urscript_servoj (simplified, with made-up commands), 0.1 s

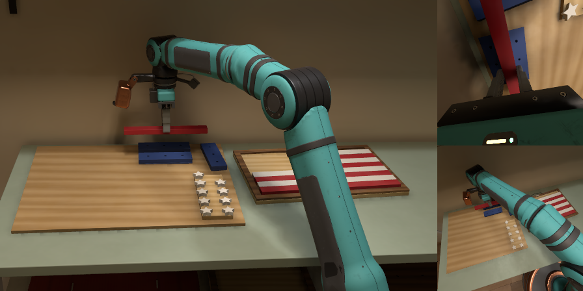R joints -44 28 71 0 83 -64, 677 604 107, -4 -4 -100, -95 -32 5, 27. Camera -910 201 823, 89 14 -43, 17 -98 5
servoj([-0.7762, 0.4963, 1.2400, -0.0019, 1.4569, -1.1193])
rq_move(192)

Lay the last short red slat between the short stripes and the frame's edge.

servoj([-0.7066, 0.4514, 1.3106, -0.0052, 1.4472, -1.1878])
rq_move(208)
